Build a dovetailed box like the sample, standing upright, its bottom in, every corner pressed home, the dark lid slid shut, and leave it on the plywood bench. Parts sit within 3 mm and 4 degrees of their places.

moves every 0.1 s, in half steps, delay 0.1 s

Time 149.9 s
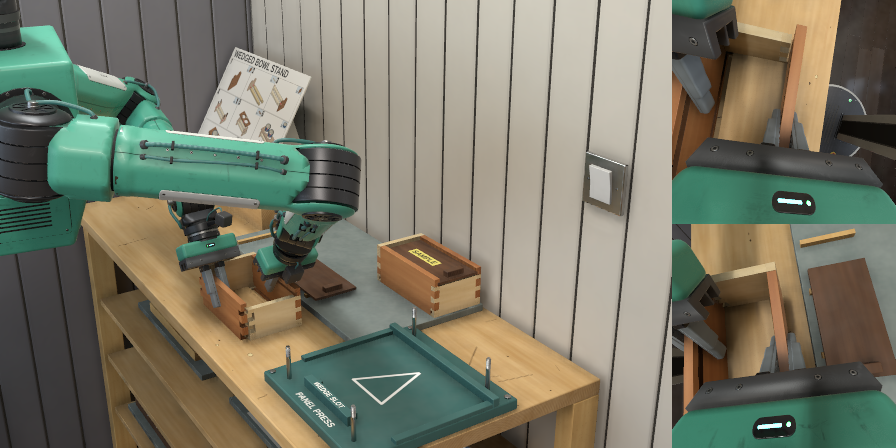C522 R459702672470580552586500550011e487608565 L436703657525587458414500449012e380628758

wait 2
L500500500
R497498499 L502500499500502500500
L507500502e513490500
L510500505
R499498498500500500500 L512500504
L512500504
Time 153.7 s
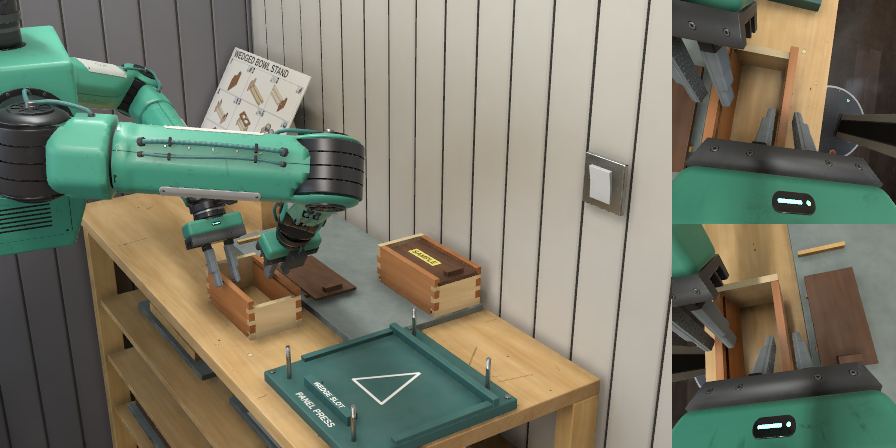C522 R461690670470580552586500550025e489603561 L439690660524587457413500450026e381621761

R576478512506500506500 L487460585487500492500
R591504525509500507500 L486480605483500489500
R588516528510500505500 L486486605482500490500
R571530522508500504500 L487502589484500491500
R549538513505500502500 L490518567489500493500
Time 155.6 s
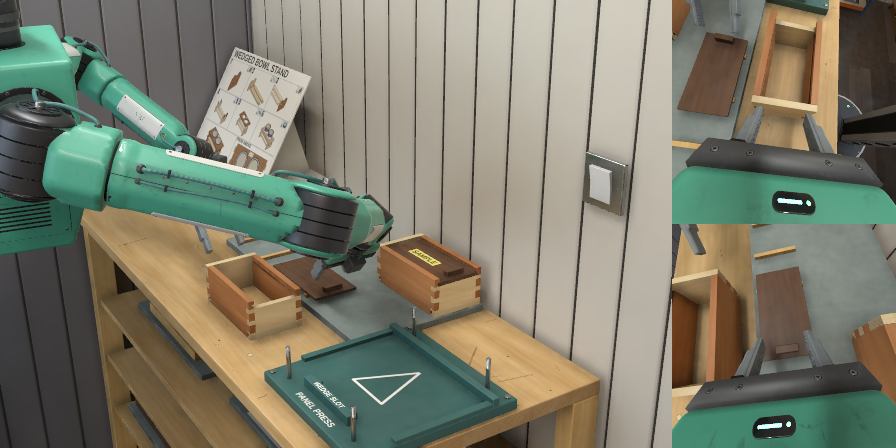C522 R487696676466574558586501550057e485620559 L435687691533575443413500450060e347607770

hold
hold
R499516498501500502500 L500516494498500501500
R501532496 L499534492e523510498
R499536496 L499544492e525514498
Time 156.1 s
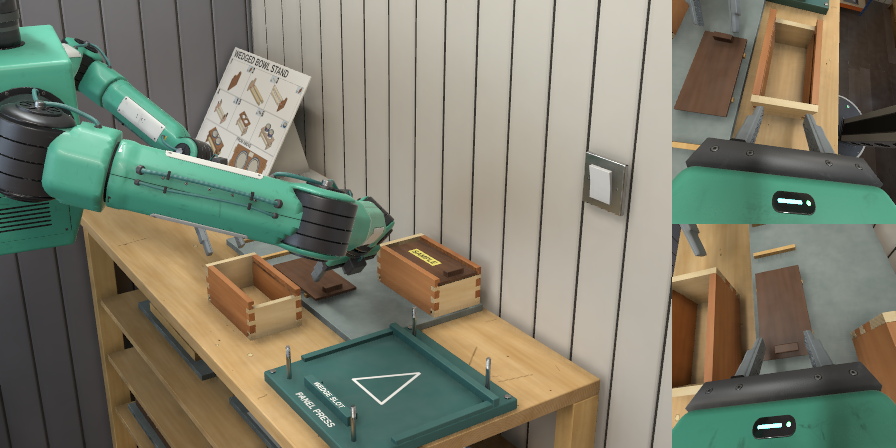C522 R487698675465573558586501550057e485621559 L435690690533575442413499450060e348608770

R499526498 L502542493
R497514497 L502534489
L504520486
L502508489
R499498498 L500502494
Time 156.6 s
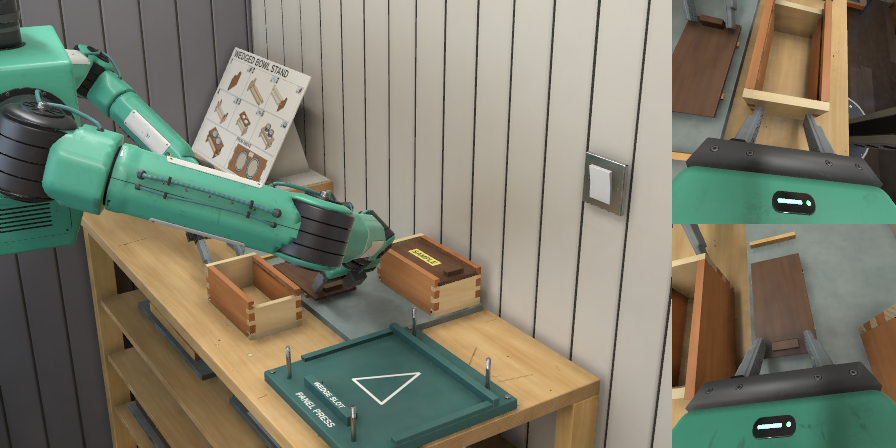C522 R487703675465573558586501551057e483625560 L436699688533575442413499450060e353612769

hold
R499498498500502500460
R499498496500502500460
R499498496502500499460
R499498498502500499490
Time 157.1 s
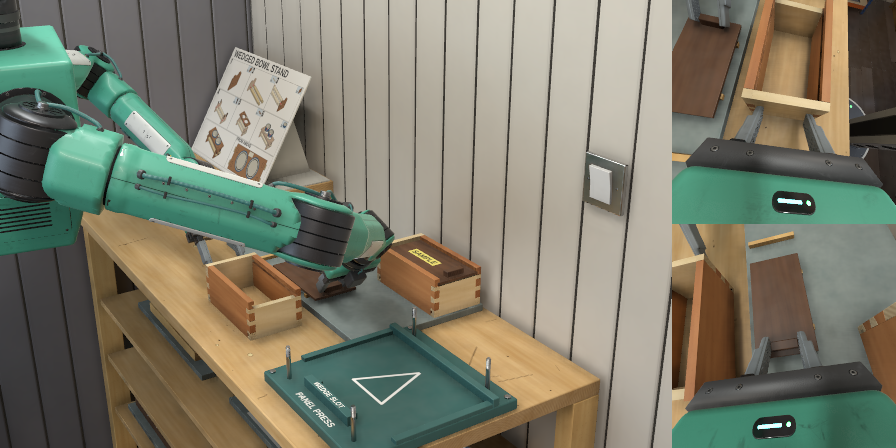C522 R487703675465573558587501550039e483625560 L436699688533575442413499450060e354613769

R499498498500500500490
R497498499500500500490
hold
hold
R499498496
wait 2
R499472498
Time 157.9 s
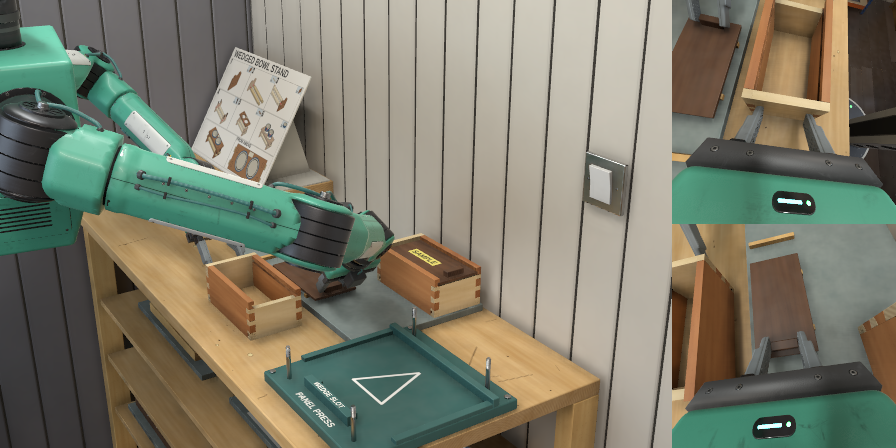C522 R487703675465573559587501550039e483625560 L436699688533575442413499450060e354612769

R499442496e514458493
R500414487
R501402472
R499406448
R499422424
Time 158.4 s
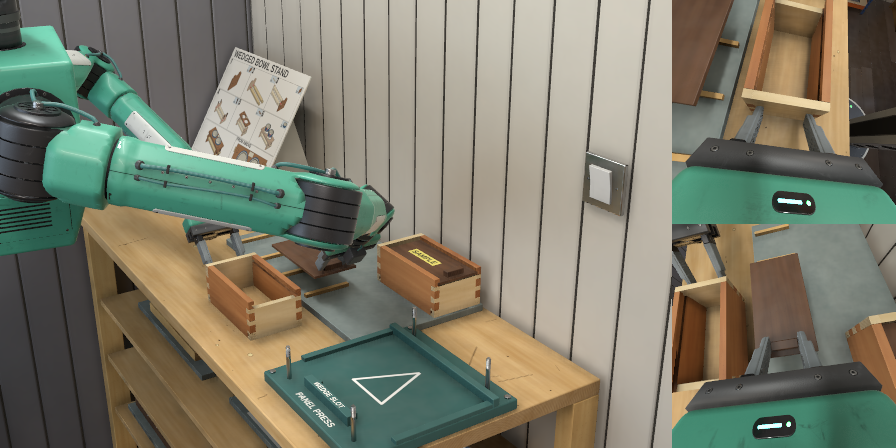C522 R487687673466573559587501550039e487614555 L436699688533575442413499450060e354613769

R500448404
R501468394
R500484390
R499496388500498500500e478488406
R499508388
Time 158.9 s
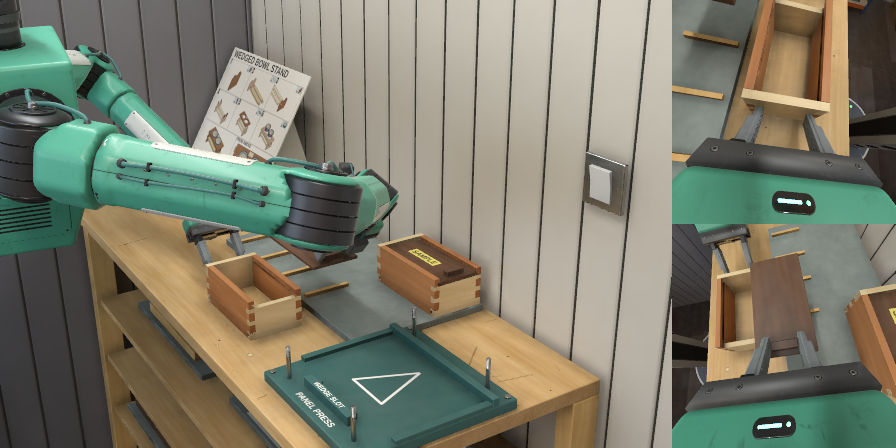C522 R488675649466573559587501550039e485605530 L436699688533575442413499450060e353613769

R499516388
R500528390
R501534394
R500540396
R497542401
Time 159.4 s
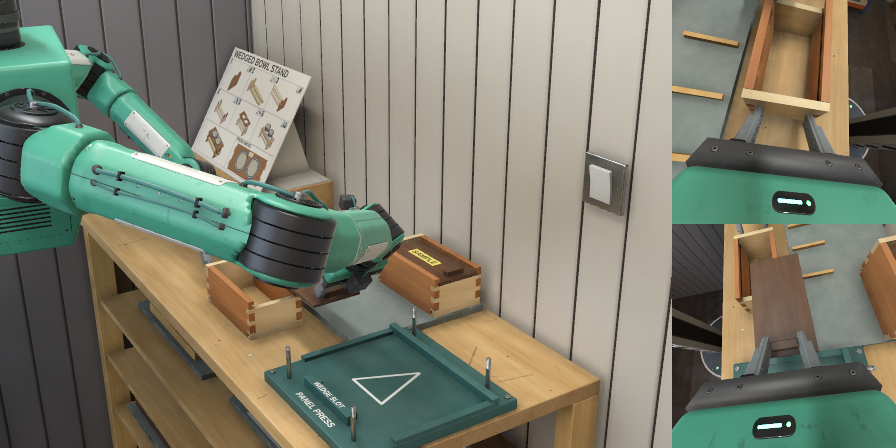C522 R488680620466573559586501550039e476606506 L436699688533575442413499450060e353612769

R493544420e470508457
R487540445
R483528483
R482516510
R488506515
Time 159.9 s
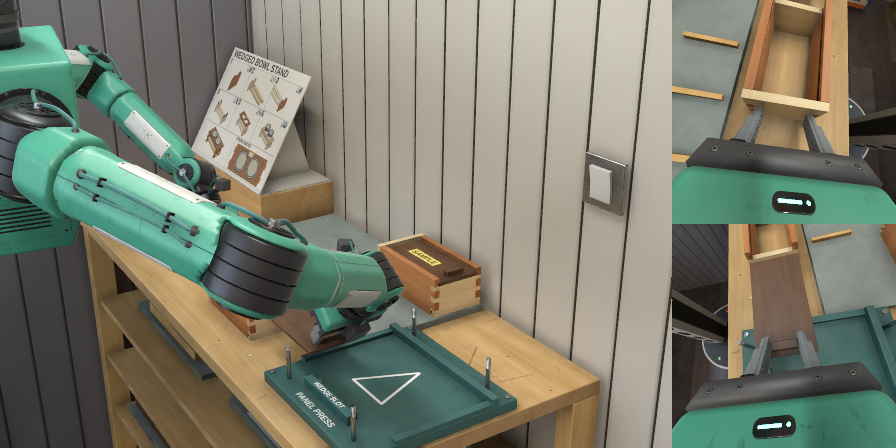C522 R486691602465573559586501550039e468608495 L436699688533575442413499450060e354613769

hold
hold
hold
hold
hold
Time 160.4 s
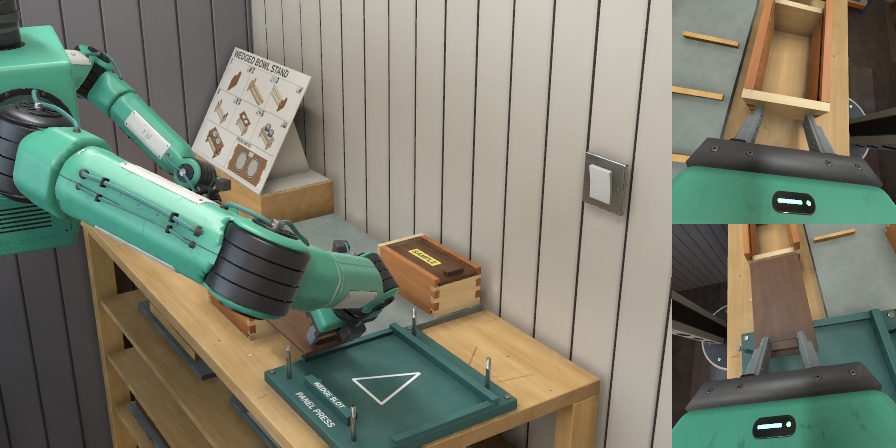C522 R485692604465573558586501550039e469609496 L436699688533575442413499450060e354613769

hold
hold
R498498501
R496498501
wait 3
R494498506
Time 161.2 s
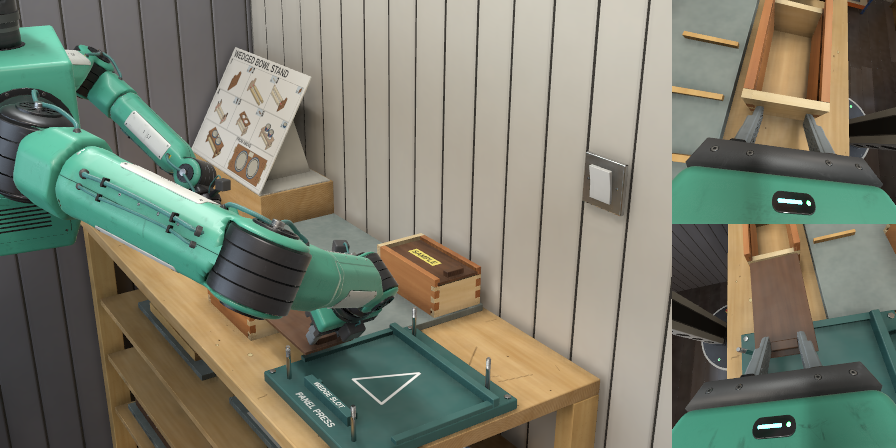C522 R484692605465573558586501550039e469609496 L436699688533575442413499450060e354613769

R490496514
R490496514
R493498509
R492498507500500500500
R492498507
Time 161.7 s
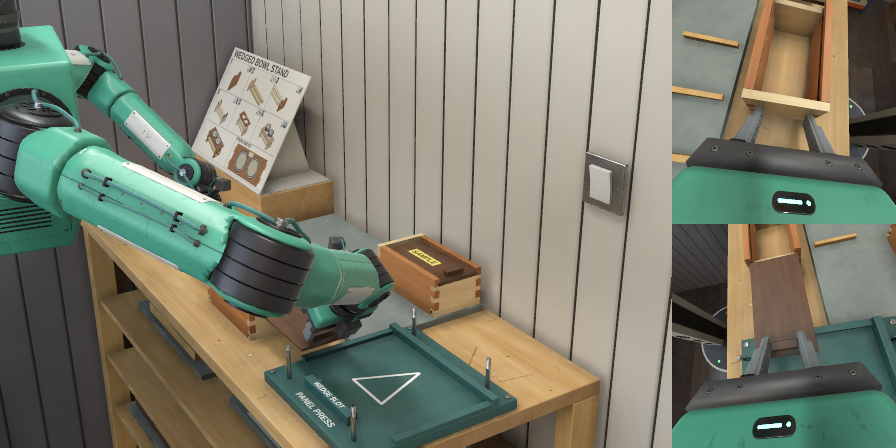C522 R483692608465573558586501550039e470609498 L436699688533575442413499450060e354613769

R493498509
R493498509
R494498506
hold
hold
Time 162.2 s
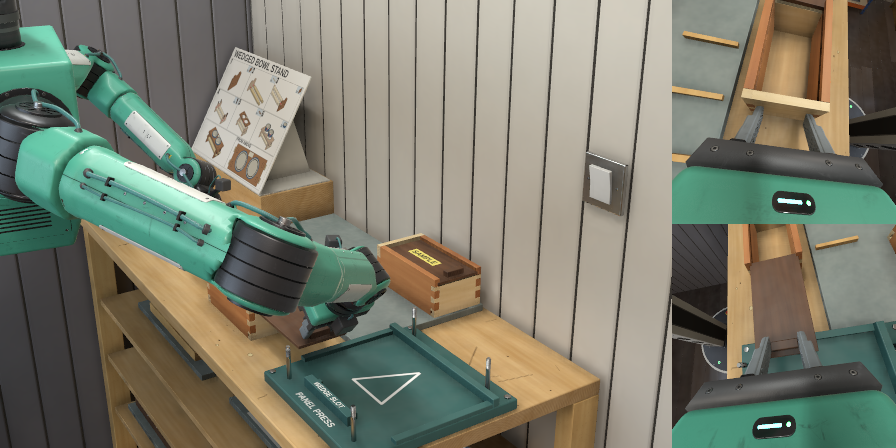C522 R481692610465574558586501550039e471610499 L436699688533575442413499450060e354613769

hold
R487498517
R475498536
R468498549
R468498554
R467498556e527496546
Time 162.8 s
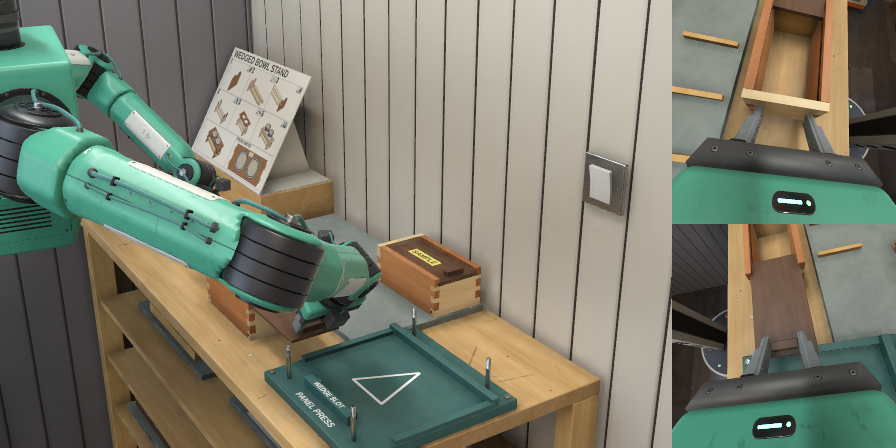C522 R478692616465574558586501550039e473610503 L436699688533575442413499450060e354613769

R464498555e526498550
R466498554
R466498554
R466498554
R466498554
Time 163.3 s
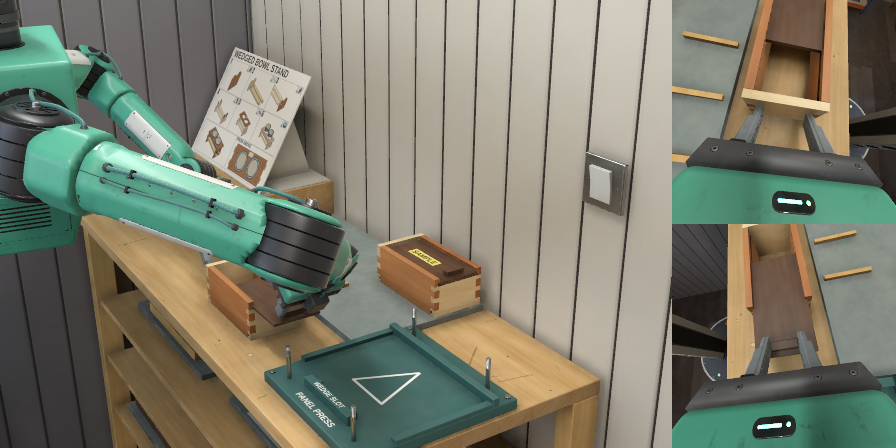C522 R469692631465574558586501550039e480610515 L436699688533575442413499450060e354612769

R467498552
R468498547
R475498538
R482498527
R487498517
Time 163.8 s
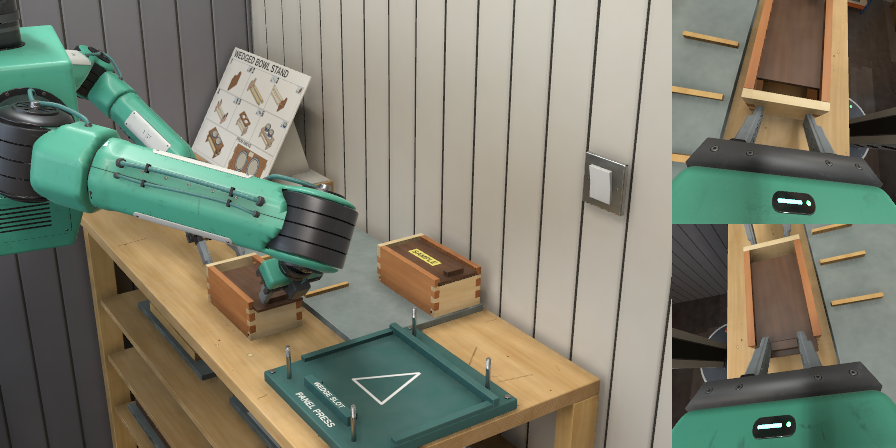C522 R461692645465574558586501550039e484611529 L436699688533575442413499450060e354613769

R489498512
R489498512e505496521
R491498510
hold
R494498502
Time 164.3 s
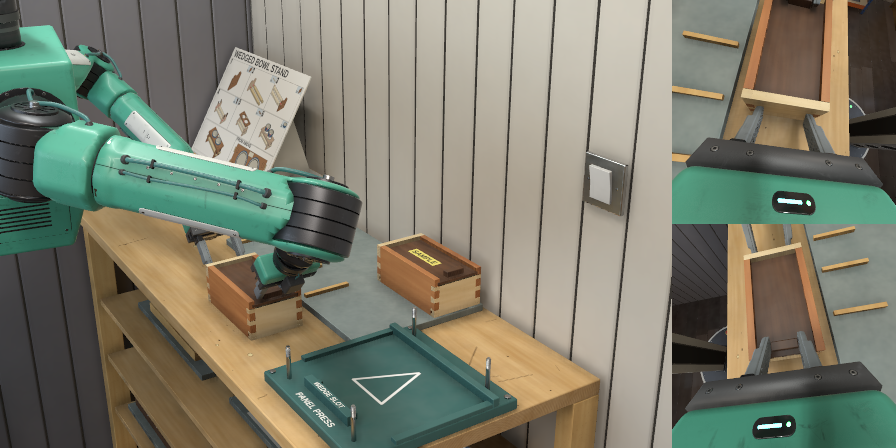C522 R459692649465574558586501550039e485610533 L436699688533575442414499450060e353612769

hold
R496498501
R496498501500500500512
hold
hold
hold
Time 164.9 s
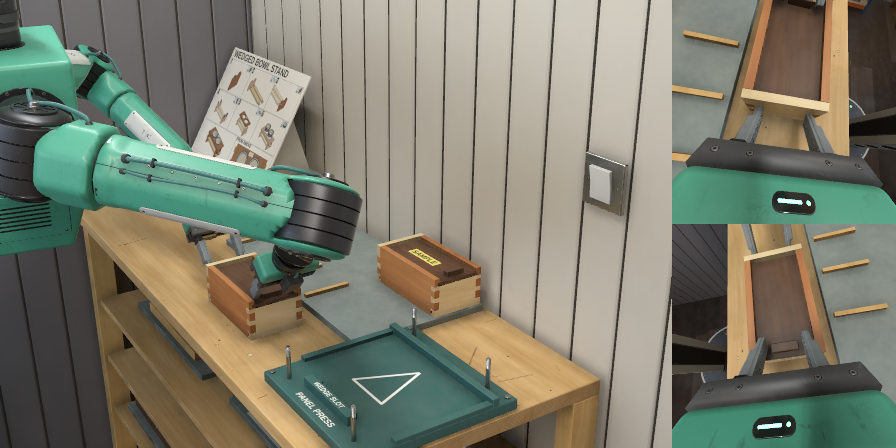C522 R459692649465574558586501550051e486609534 L436699688533575442414499450060e353612769

R501494496
R503472490
R505448483500500500504 L497496499
R513426470 L488480515
R520412461502500499517 L479460531500500500510
